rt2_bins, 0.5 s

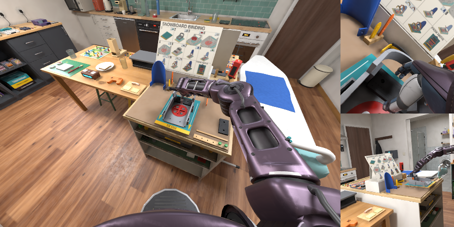R 678 -86 62, 1 0 -100, 93 -37 1, 63, tips 13 1 104, 20 77 105, 5 77 105, -8 34 55, -18 32 50. Base. Head 0 50. Camera 129 -1 573, 64 0 -77, 0 -100 0

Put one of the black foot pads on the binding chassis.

0 128 128 133 128 128 128 70 128 134 128 128 122 128 128 123 128 128 128 128 128 128 128 128 128 128 128 128
